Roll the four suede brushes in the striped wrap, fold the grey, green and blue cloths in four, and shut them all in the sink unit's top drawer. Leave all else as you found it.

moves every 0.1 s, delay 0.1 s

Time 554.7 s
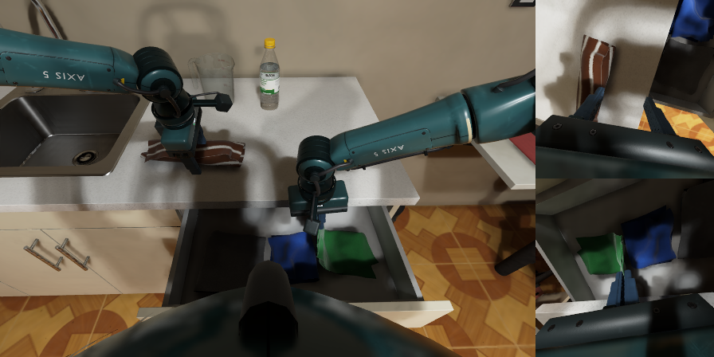C548 R530630330517599502401517499003e583536313 L464599357505597524500524403069e406520301 E500548

R499500500
hold
hold
hold
R504499500500500501500
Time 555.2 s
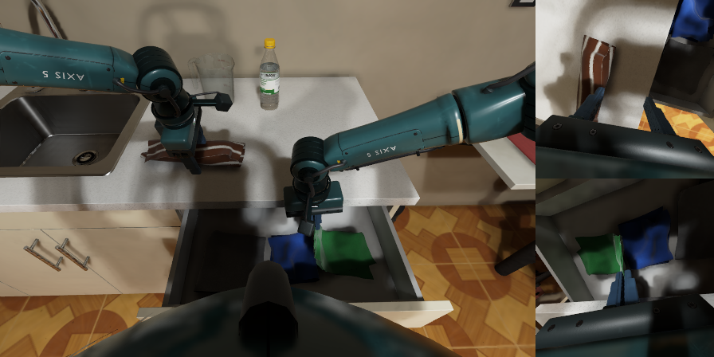C548 R530630330517599502401517498003e582536313 L464600357505597524500524403069e406520302 E500548

R509498500500500502500
R512498499500500503500
R514498498500500504500
R516498498500500504500
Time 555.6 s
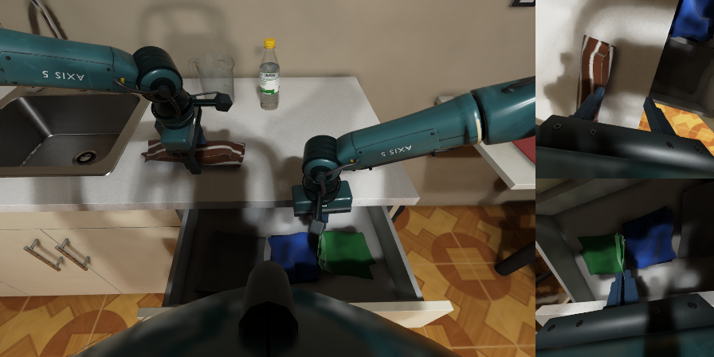C548 R534629330513599502401513499003e589536311 L464600357505597524500524403069e406520302 E500548

R516499498500500503500
R517501498500500503500
R518503499500500504500
R518505498500499504500
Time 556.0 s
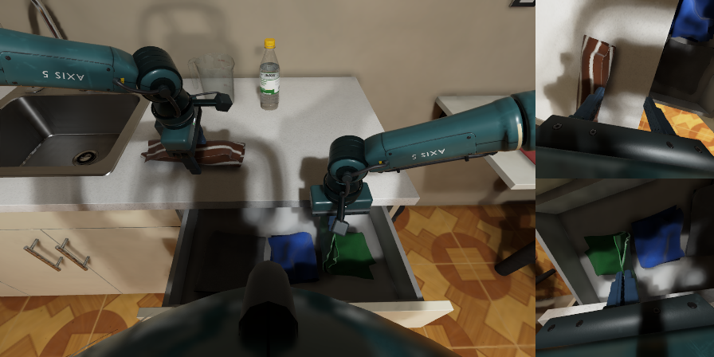C548 R542630329507600502400507499003e599536306 L464600357505597524500524403069e406520301 E500548

R519507498500500503500
R519508498500500503500
R518508498500500504500
R516508498500500503500
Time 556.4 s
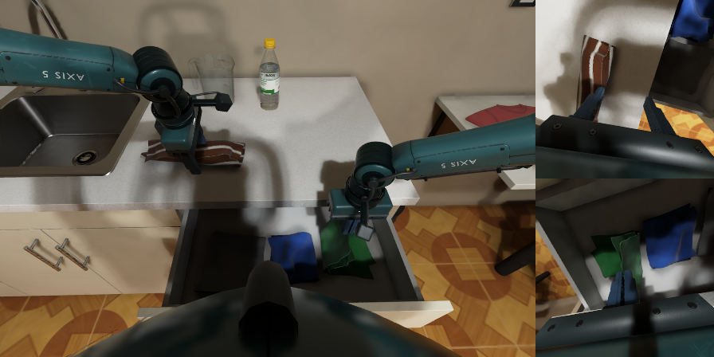C548 R550633328501600502400502498003e607537301 L464600357505597524500524403069e406520301 E500548

R514508498500500502500
R512509499500500502500e513511489 Le499500500
R512510499500500502500e513512489 Le500497500
R512510499500500502500
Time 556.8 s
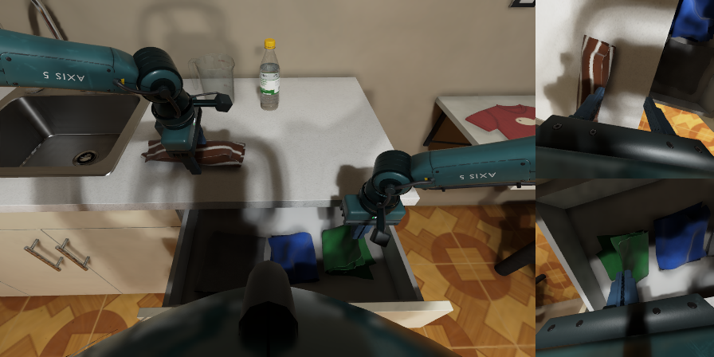C548 R557638328498600502400498498003e613542296 L464600357505597524500524403069e405520302 E500548

R510510499500500502500
R509510499500500502500
R508509499
R507507499500500501500
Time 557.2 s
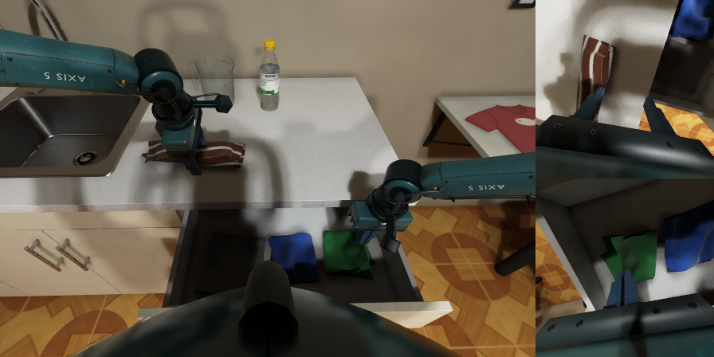C548 R560642327495600502400496498003e615544294 L464600357505597524500524403069e406520302 E500548

R505506499
hold
hold
hold
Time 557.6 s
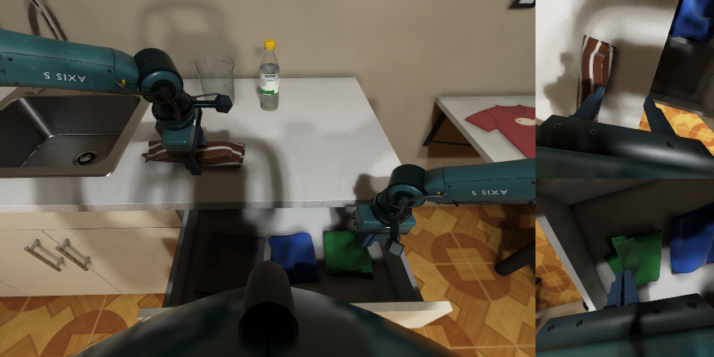C548 R561643327495600502400495498003e616545293 L464600357505597524500524403069e406520302 E500548

hold
R501502500500500501500
R503505500500500502500
R505508500500501503500
R505509500500501503500
R505509499500501503500
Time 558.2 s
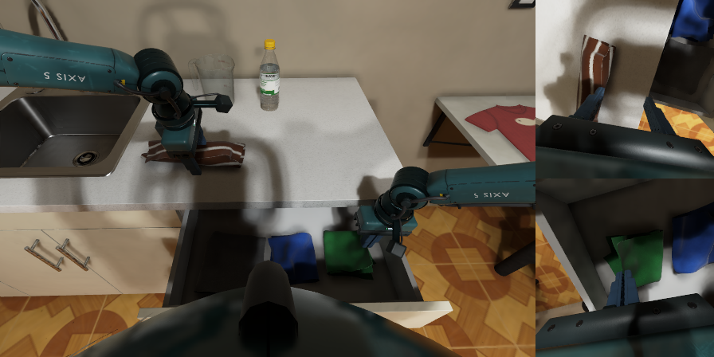C548 R563646327492600502400492499003e617547291 L464600357505597524500524403069e406520302 E500548

R504509500501501503500
R504509500
R503508499500500502500
R503507499
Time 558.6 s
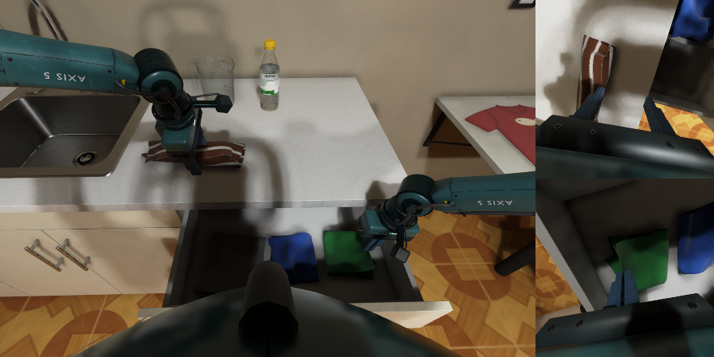C548 R565650327488599502401488500003e618549290 L464600357505597524500524403069e406520302 E500548

R502507500500500501500
R502507500
R501506500500500501500
R501505500
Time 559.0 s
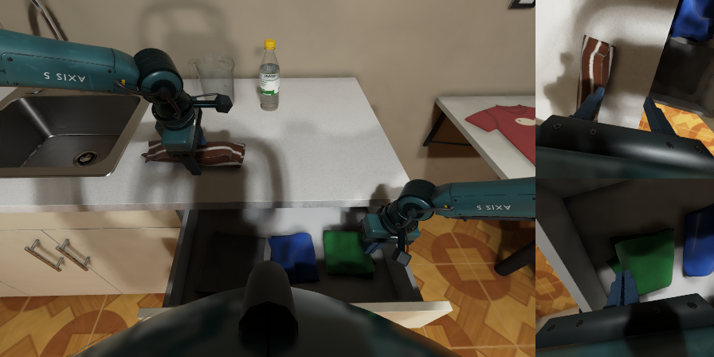C548 R566653327487599502401487500003e618550290 L464600357505597524500524403069e406520302 E500548

R501504500
hold
hold
hold
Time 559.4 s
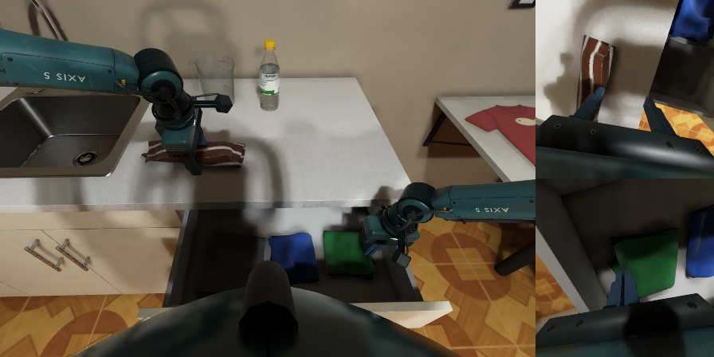C548 R566654327486599502401486500003e618551290 L464600357505597524500524403069e406520302 E500548

R500500499500500500510
R500500500500500500505
R500500500500500500506
R500499500
hold
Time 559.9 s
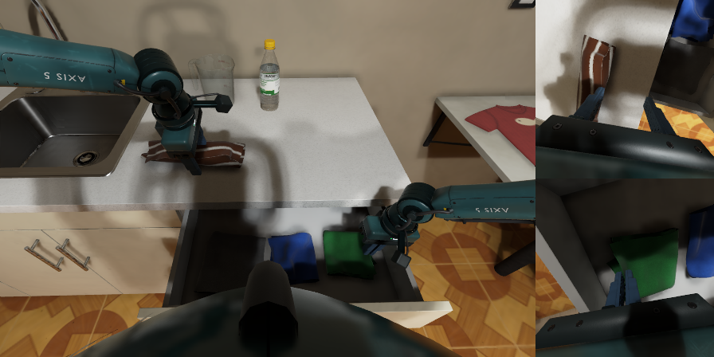C548 R566654327486599502401486500011e618551290 L464600357505597524500524403069e406520302 E500548

hold
R500500500500500500506
hold
hold
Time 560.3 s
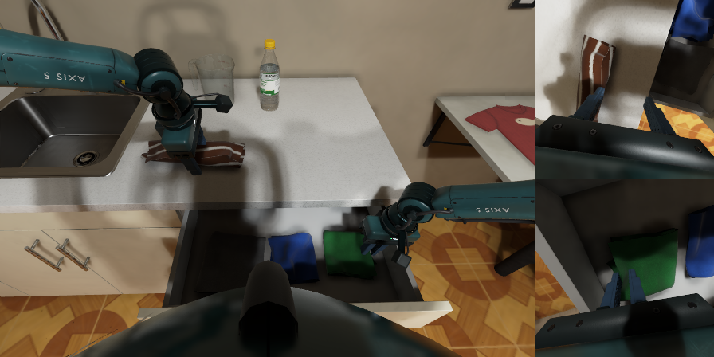C548 R566654327486599502401486500017e618551290 L464600357505597524500524403069e406520302 E500548

hold
R501499500500500500503
hold
R501498500
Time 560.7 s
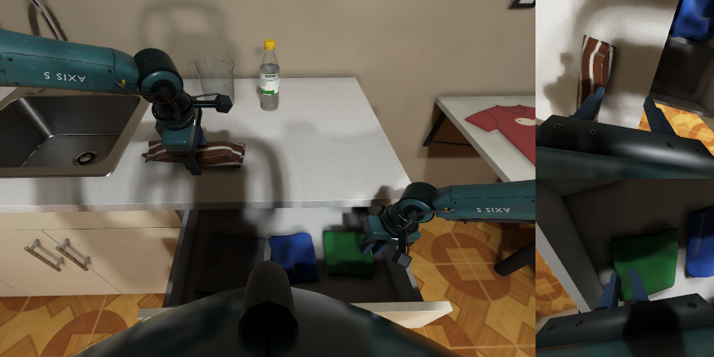C548 R566654327486599502401486500020e619551289 L464600357505597524500524403069e406520302 E500548

R501495500
R502492500
R503489500
R503486500500500500503
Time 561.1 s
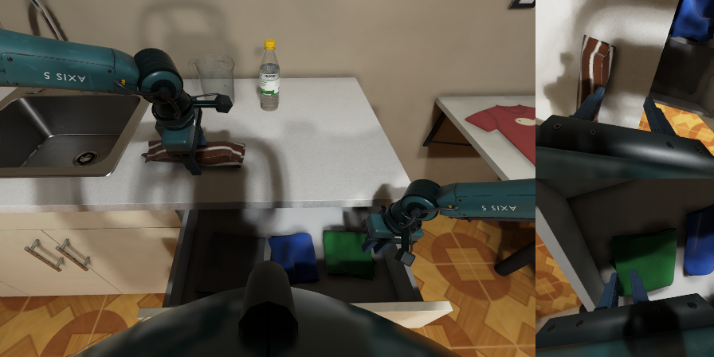C548 R567650327486599502401486500020e620549288 L464600357505597524500524403069e406520302 E500548

R503484500
R502481500
R501479499
R501476500500500499504e505485495
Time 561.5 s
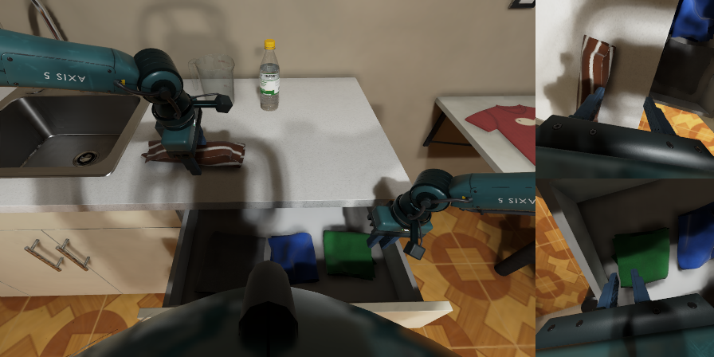C548 R568642327486599502401486500023e623545285 L464600357505597524500524403069e406520302 E500548

R501472500500500498500
R501470499500500498500
R501471498500500498500
R501474499501500498503
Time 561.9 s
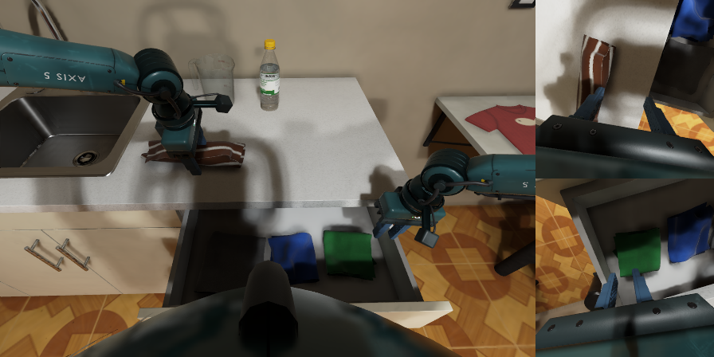C548 R569628326490599503401490500030e625539282 L464600357505597524500524403069e406520302 E500548

R501478500501500498500
R501486500
hold
hold
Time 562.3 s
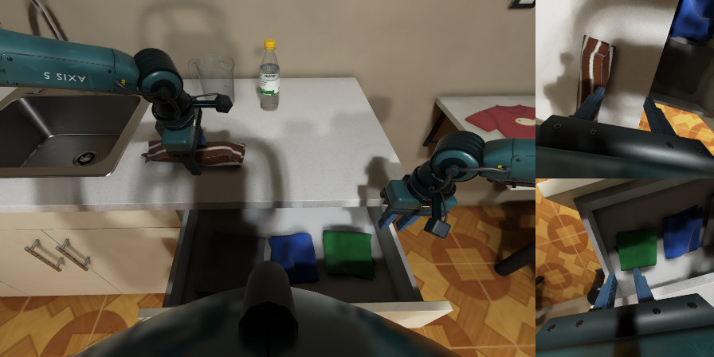C548 R569623326491600504400491500030e626537280 L464600357505597524500524403069e406520302 E500548

hold
R507496498500501500500 L496501509498500500507
R515491496501502500500 L493501518496500501516
R521487495502503500500 L491501523495500502500
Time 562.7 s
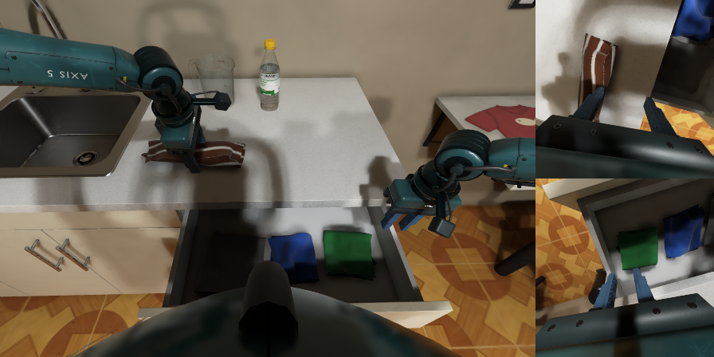C548 R573620325491599505400491502030e629536276 L462600362504598520500520402084e407521303 E500548

R525486494502504499500 L489502527494499502514
R527486494502504499500 L488502527494499501500
R529488493502504499500 L489502526494500501506
R530491493502505499500 L491503523495500502500
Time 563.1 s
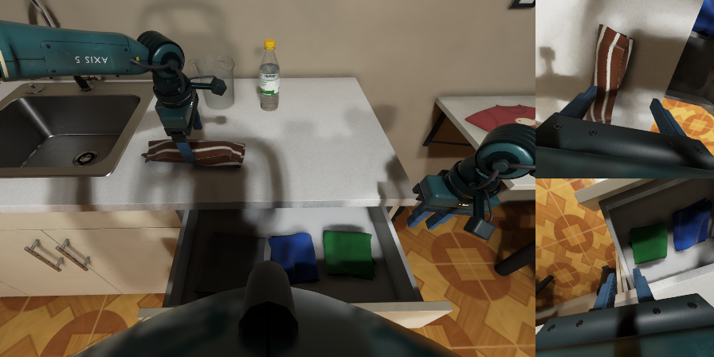C548 R586614322493599509401492508030e634537263 L456602374502599510500510401099e414526308 E500548

R531495493501505499500 L493504520496500501505
R533496493501506498500 L494505518496500501500
R535496493502507498500 L493507517496500501503
R534497493502507498500 L495507515497500501500
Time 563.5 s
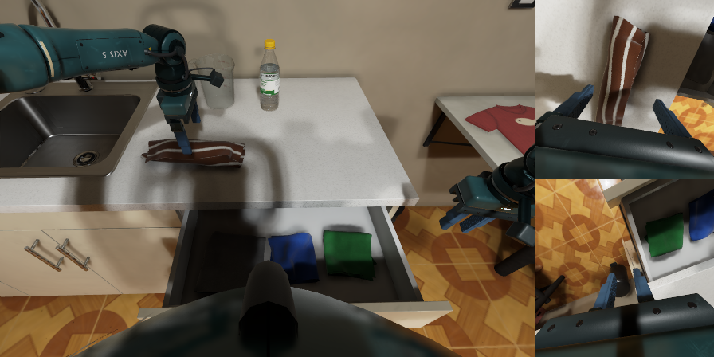C548 R601612319496599512402494517030e637540249 L453604382501600504500504400107e423532312 E500548

R532498493501507498500 L495507514497500501503
R527499495501506498500 L496506511
R520499496501505498500 L497505508498500501500
R510499497
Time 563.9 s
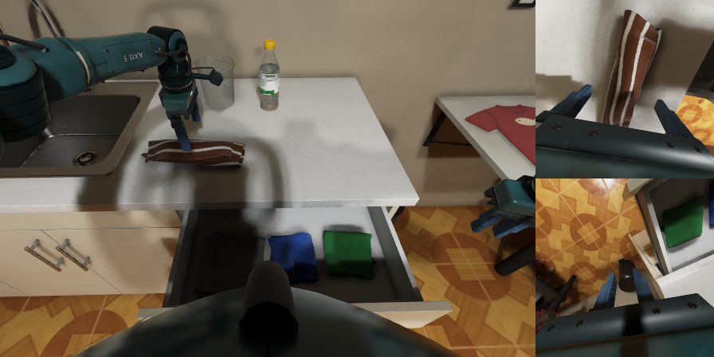C548 R611612317500599514403496525030e638542241 L452607386500600500500500400110e432538315 E500548

R503500499 L500500502500500500500
hold
hold
L501506499
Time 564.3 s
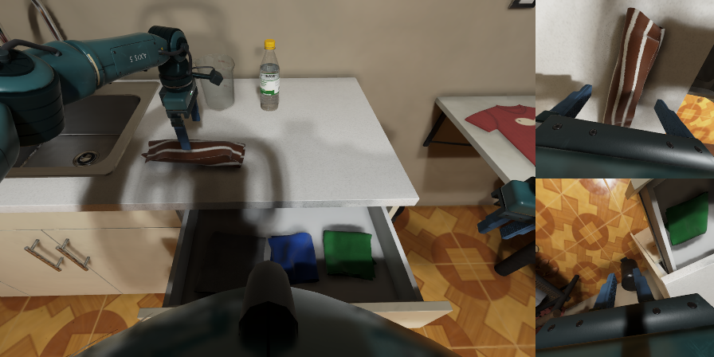C548 R611612317500599514403496525030e638542240 L452606386500600500500500400110e433539315 E500548

L502511498500501500500
L502515498
L502517498500502500500
L502517498
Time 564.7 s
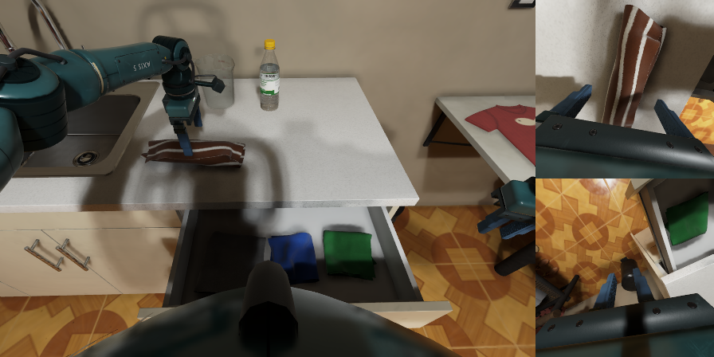C548 R611612317500599514403496525030e638542240 L452613386500600500498500400110e433542315 E500548

L502516499
L501516500
L501517500500500500497
L501516500
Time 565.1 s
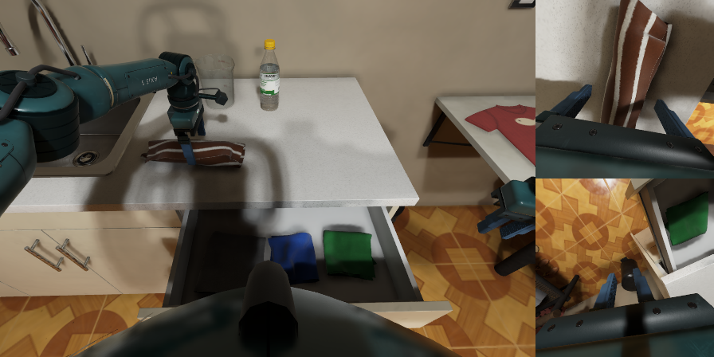C548 R611612317500599514403496525030e638542240 L453620385500600500498500400107e435546315 E500548

L501514500501500500497
L500509500
L499504500
L500502501
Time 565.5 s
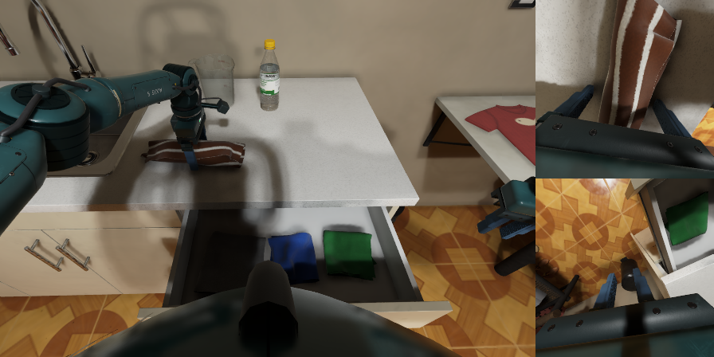C548 R611612317500599514403496525030e638542240 L453624385500600500498500400104e436549315 E500548

hold
L500500500
L500499500500500500497
hold
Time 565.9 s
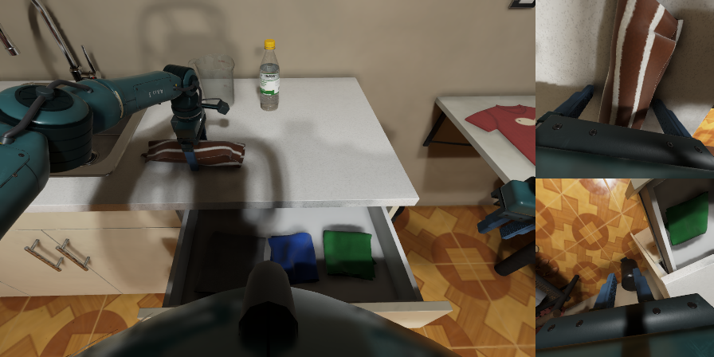C548 R611612317500599514403496525030e638542240 L453624385500600500497500400101e437549315 E500548

L500500500
hold
L500500500500500500497
hold
L500500500500500500497
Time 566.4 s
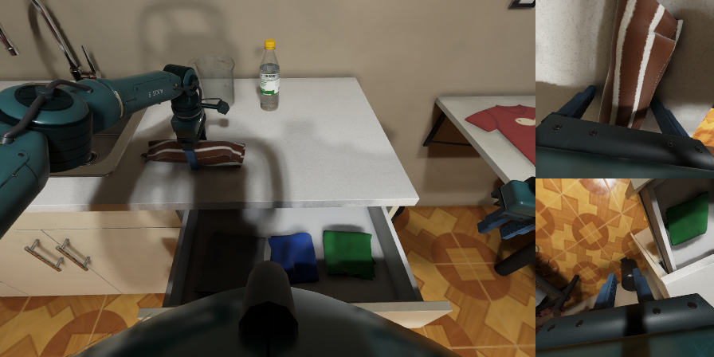C548 R611612317500599514403496525030e638542240 L453624385500600500497500400098e437549315 E500548

hold
L500500500500500500497
hold
L500500500500500500497
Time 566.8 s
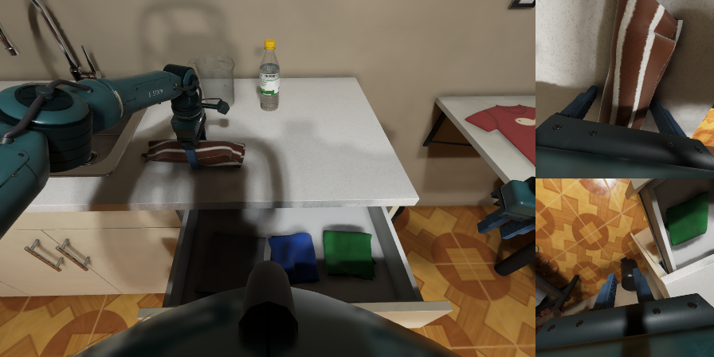C548 R611612317500599514403496525030e638542240 L453624385500600500497500400092e437549315 E500548

hold
L500500500500500500497
hold
L500500500500500500497
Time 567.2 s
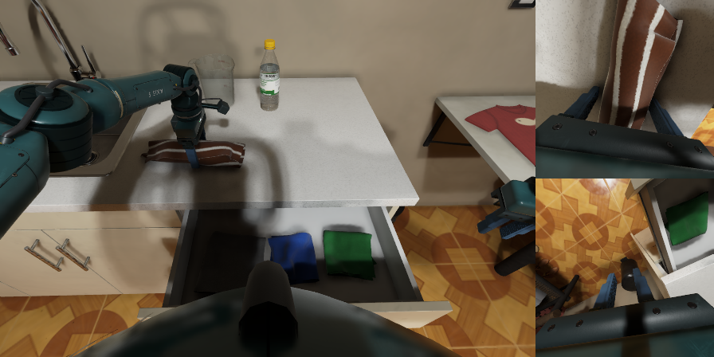C548 R611612317500599514403496525030e638542240 L453624385500600500497500400086e437549315 E500548

hold
L500500500500500500497
hold
L500500500500500500497
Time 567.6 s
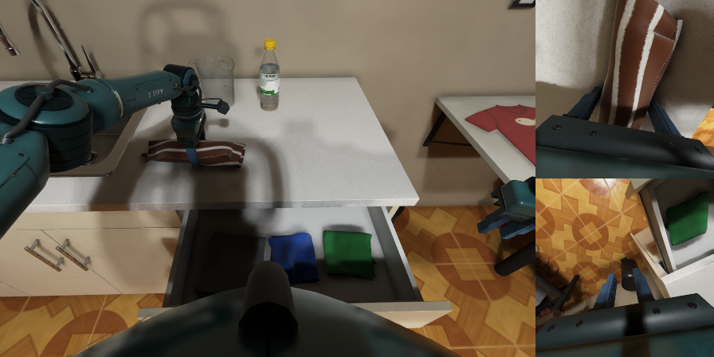C548 R611612317500599514403496525030e638542240 L453624385500600500497500400080e437549315 E500548

hold
L500500500500500500497
hold
L500500500500500500497
